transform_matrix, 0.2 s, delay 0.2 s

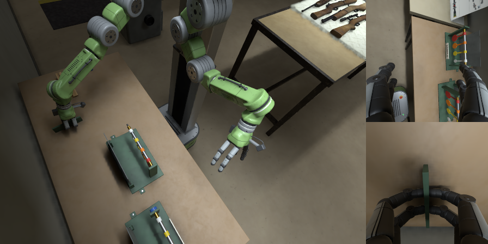R 654 -73 19, 22 -1 -97, 4 100 0, 3, tips 19 -10 130, 18 9 130, -18 9 130, -18 -10 130. L 218 589 260, 43 27 -86, 90 -13 41, 126, tips 18 74 147, 18 -74 147, -18 -74 147, -18 74 147. Base. Camera 578 616 948, -40 -33 -86, -78 62 12
right matrix: -0.974 0.042 0.225 0.654 0.040 0.999 -0.014 -0.073 -0.225 -0.004 -0.974 0.019; gripper: 0.003; thumb: 0.019 -0.010 0.130; index: 0.018 0.009 0.130; middle: -0.018 0.009 0.130; ring: -0.018 -0.010 0.130
left matrix: 0.000 0.902 0.432 0.218 0.954 -0.130 0.272 0.589 0.301 0.412 -0.860 0.260; gripper: 0.126; thumb: 0.018 0.074 0.147; index: 0.018 -0.074 0.147; middle: -0.018 -0.074 0.147; ring: -0.018 0.074 0.147
base: 0.000 0.000 0.000

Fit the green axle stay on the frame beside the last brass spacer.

right matrix: -0.973 0.043 0.227 0.654 0.041 0.999 -0.013 -0.073 -0.227 -0.004 -0.974 0.050; gripper: 0.000; thumb: 0.019 0.002 0.121; index: 0.018 -0.011 0.116; middle: -0.018 -0.011 0.116; ring: -0.018 0.011 0.115
left matrix: 0.000 0.902 0.433 0.218 0.953 -0.130 0.272 0.589 0.302 0.413 -0.860 0.260
